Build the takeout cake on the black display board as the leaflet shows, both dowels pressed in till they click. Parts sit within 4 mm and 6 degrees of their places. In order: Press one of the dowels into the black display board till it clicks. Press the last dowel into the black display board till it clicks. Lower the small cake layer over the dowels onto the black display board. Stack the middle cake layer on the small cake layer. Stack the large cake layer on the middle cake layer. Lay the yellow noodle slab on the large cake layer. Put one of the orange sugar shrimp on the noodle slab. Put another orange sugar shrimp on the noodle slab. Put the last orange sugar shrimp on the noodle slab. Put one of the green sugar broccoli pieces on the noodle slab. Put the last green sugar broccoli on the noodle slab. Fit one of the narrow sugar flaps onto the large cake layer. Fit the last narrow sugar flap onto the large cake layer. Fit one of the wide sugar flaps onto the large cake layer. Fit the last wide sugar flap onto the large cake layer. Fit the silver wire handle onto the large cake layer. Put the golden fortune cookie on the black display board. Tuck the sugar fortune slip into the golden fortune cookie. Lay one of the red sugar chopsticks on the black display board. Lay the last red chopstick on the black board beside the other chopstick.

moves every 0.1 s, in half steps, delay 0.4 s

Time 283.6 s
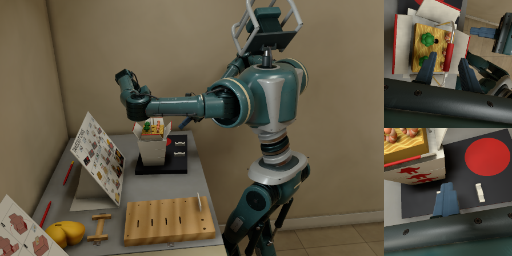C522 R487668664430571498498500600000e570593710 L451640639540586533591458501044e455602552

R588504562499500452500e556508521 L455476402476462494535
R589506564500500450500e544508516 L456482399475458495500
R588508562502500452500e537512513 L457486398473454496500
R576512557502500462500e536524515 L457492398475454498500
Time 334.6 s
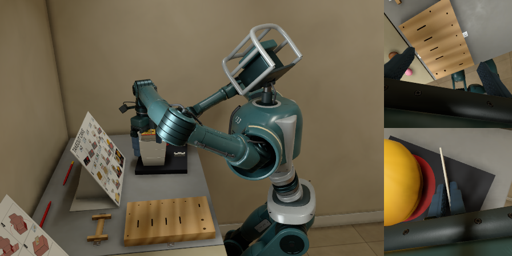C522 R477698703462577551580500560009e564624693 L463638539500600500553500585110e493588470

R500500500495500497500
R500500500495500497500
R500498500495500497500
R498498501496500495500
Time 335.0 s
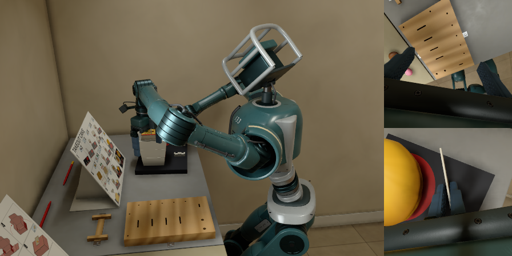C522 R477697703464580548580500560009e563624693 L463638539500600500553500585110e493588470

R498500501496500495500
R500500500495500497500
R500498500495500497500
R500498500495500497500
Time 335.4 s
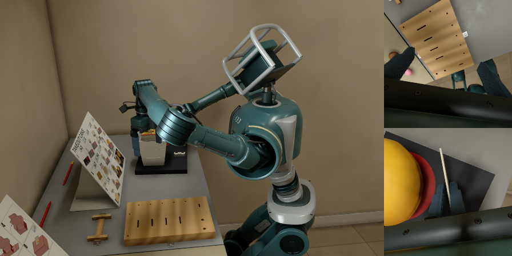C522 R476697703466583545580501560009e563623693 L463638539500600500553500585110e493588470

R500498500495500497500
R500498500495500497500
R500498500496500495500
R500500500496500495500
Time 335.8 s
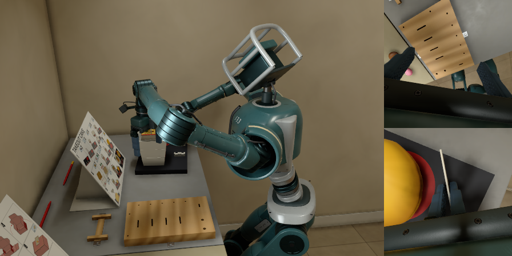C522 R476697703469585542580500559009e563623693 L463638539500600500553500585110e493588470

R500500500495500497500
R500500500495500497500
R500500500493500495500
R500498500493500495500
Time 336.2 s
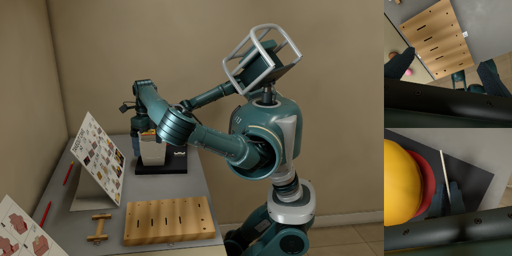C522 R476697703471588539580500559009e562622692 L463638539500600500553500585110e493588470

R500498500495500497500
R498498501496500495500
R500500500496500495500
R500500500495500497500
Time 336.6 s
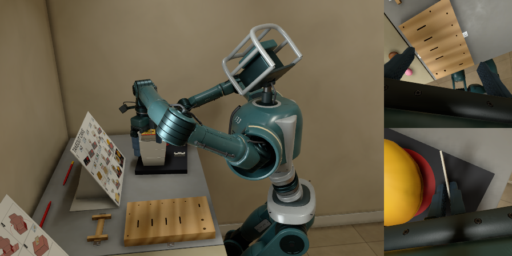C522 R476697703474590534580501559009e561622692 L463638539500600500553500585110e493588470

R500500500495500497500
R500498500495500497500
R500498500495500497500
R501498502495500497500
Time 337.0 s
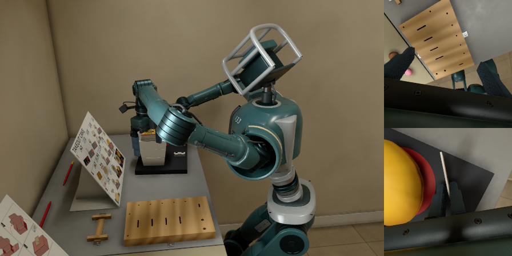C522 R476696703477592531580500559009e560622692 L463638539500600500553500585110e493588470

R500500500496500495500
R500500500496500495500
R500498500495500497500
R500498500495500497500
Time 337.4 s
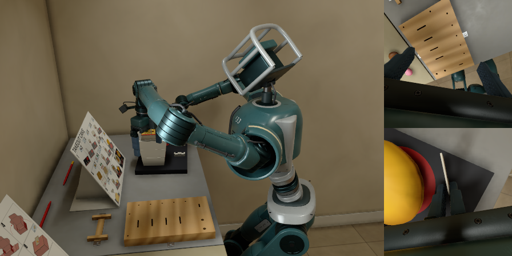C522 R476696703479594527580501559009e559622692 L463638539500600500553500585110e493588470

R500498500495500497500
R500500500495500497500
R500500500495500497500
R500498500496500495500
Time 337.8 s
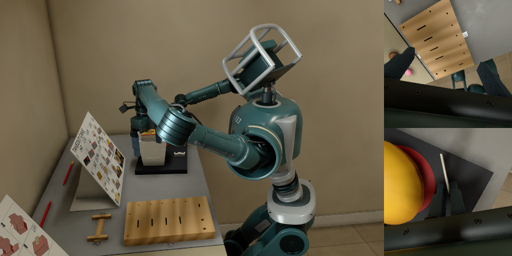C522 R476696703482595524580500559009e558622692 L463638539500600500553500585110e493588470

R500498500496500495500
R500498500495500497500
R500498500495500497500
R500500500495498497500
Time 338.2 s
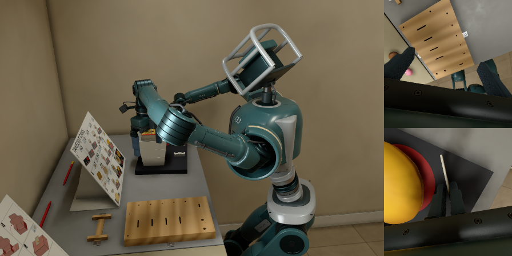C522 R476695703485597520581501559009e557622691 L463638539500600500553500585110e493588470

R500500500495500497500
R500498500495500497500
R500498500496500495500
R500498500496500495500
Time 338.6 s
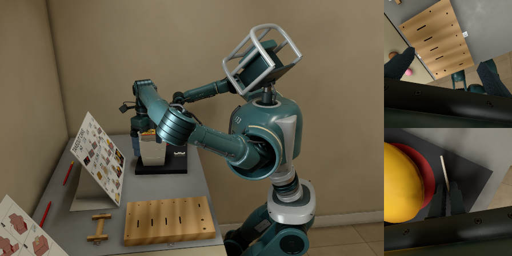C522 R476695703487598516580500560009e556622691 L463638539500600500553500585110e493588470

R500498500495500497500
R500498500495500497500
R500500500495500497500
R498500501495500497500
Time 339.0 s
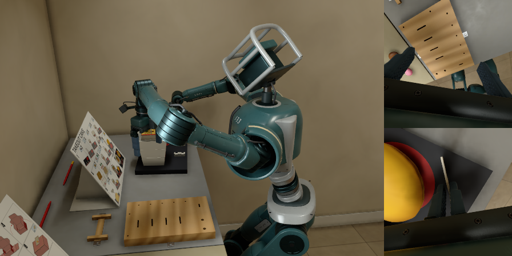C522 R476695703490599513580500560009e554622690 L463638539500600500553500585110e493588470

R498498501495500497500
R500498500496500495500
R502498499496500495500
R500498500495500497500
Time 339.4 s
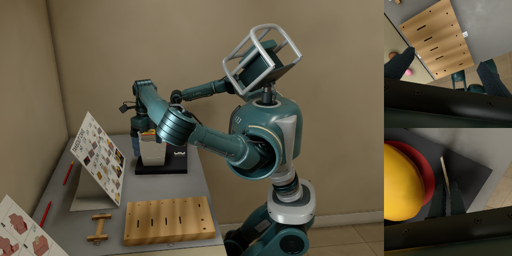C522 R476695703493599509580501560009e553622690 L463638539500600500553500585110e493588470

R500498500495500497500
R500498500495500497500
R500498500495500497500
R500500500496500495500
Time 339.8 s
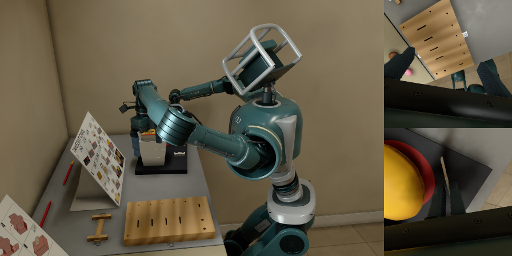C522 R476694703496600505580500559009e551622689 L463638539500600500553500585110e493588470

R500500500496500495500
hold
hold
hold
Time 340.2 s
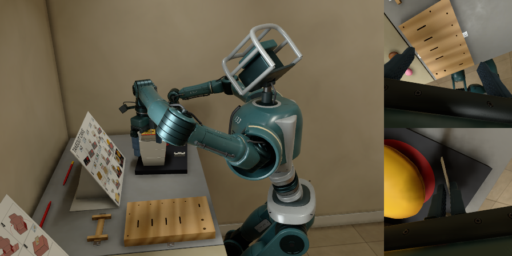C522 R476694703498600501580501560009e549622689 L463638539500600500553500585110e493588470

R500498503
R497498505
R495496507500502500500
R497498505
R500498503
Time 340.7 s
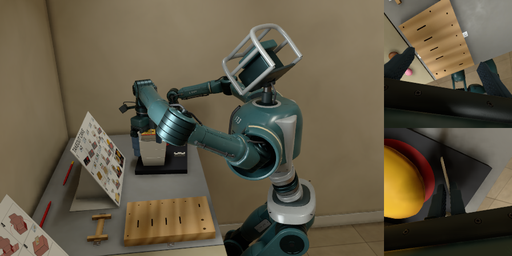C522 R476694703500600500580500560009e548623688 L463638539500600500553500585110e493588470

hold
R500500500500500500497
hold
hold
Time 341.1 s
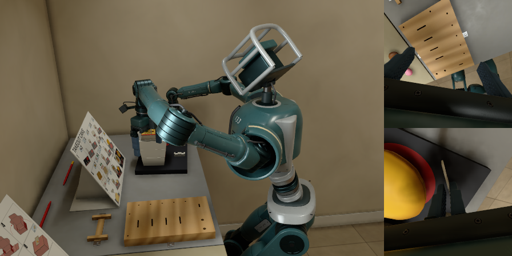C522 R476693705500600500581500559009e547623688 L463638539500600500553500585110e493588470

hold
hold
hold
R500480500500504500500
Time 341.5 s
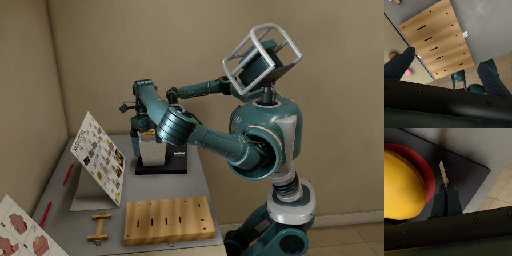C522 R476693705500600500581500559002e547623688 L463638539500600500553500585110e493588470

R497454500500508500500e499476498
R487426497500522500500
R476410494500538500500
R454412486500548500500
R435428478500552500500
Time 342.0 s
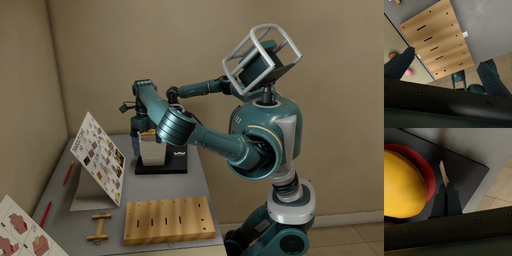C522 R476690705500600500582500557002e547622688 L463638539500600500553500585110e493588470

R424464474502548499500
R424494474502540499500
R443514482500526500500
R467518488500514500500
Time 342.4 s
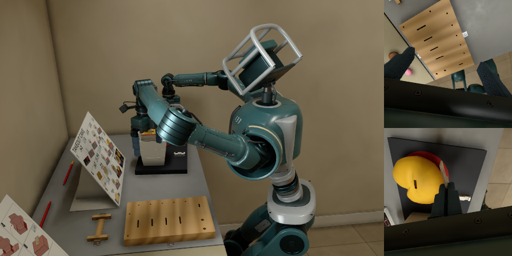C522 R468672702499600499595501531002e543615685 L463638539500600500553500585110e493588470

R486512496501506502500
hold
hold
hold
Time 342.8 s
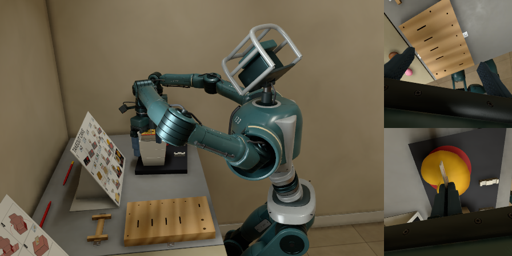C522 R455671698500600500600500505002e526616673 L462638539500600500553500585110e493588470

hold
hold
R500506500
R498512501499498498500
R498514501
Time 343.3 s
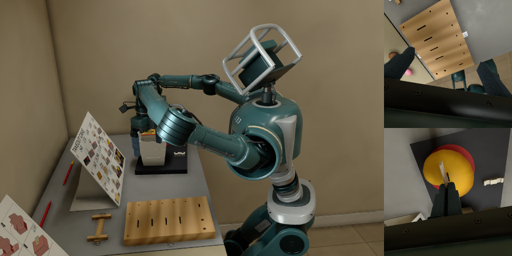C522 R453672697500600500600500504002e524617671 L463638539500600500553500585110e493588470

R500510500
hold
R500502500
hold
hold
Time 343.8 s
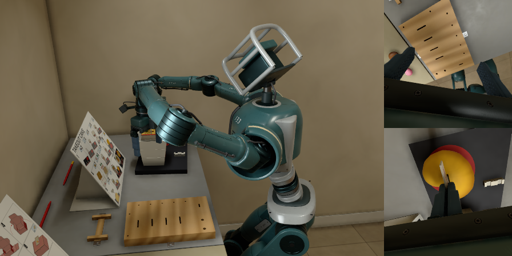C522 R453674697500600500600500504002e523618670 L463638539500600500553500585110e493588470

hold
R500504500
R500506500498500501500
R500508500
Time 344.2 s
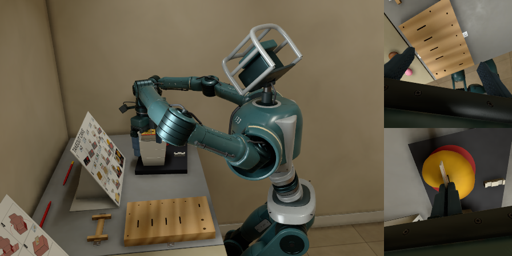C522 R453675697500600500600500504002e523618670 L463638539500600500553500585110e493588470

R502506499
R502504499
hold
hold
R498506501
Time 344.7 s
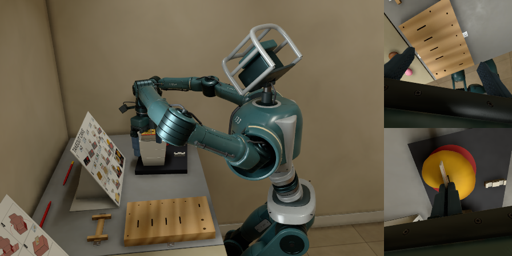C522 R453676697500600499600500504002e523619671 L463638539500600500553500585110e493588470

R498510501
R498514501
R500514500503500500500
R500512500
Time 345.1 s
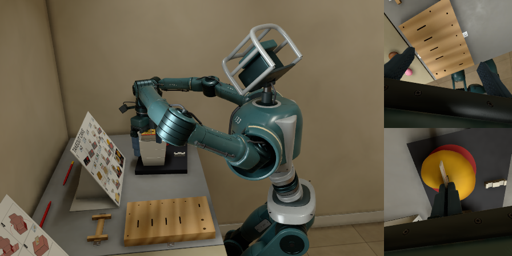C522 R453676697500600499600500504002e524619671 L463638539500600500553500585110e493588470

R501510502
hold
R500504500
hold
